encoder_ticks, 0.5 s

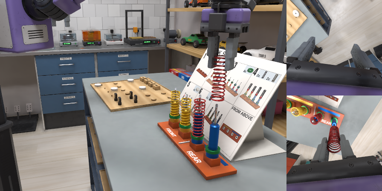R joints 150 60 -106 53 72 -93 110, 17 -827 1103, 0 0 -100, -24 -97 0, 32. L joints 155 13 23 102 -4 -72 49, 489 166 1153, 0 0 -100, 0 100 0, 94. Torso joints 837. Base. Camera -593 -950 1220, 83 45 -31, 48 -88 0
3757,2732,845,2648,2870,986,3294,32,3812,2199,2310,3206,2002,1227,2600,94,837,0,0,2048

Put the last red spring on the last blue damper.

3706,2778,929,2668,2835,1086,3249,22,3812,2199,2310,3206,2002,1227,2600,94,837,0,0,2048
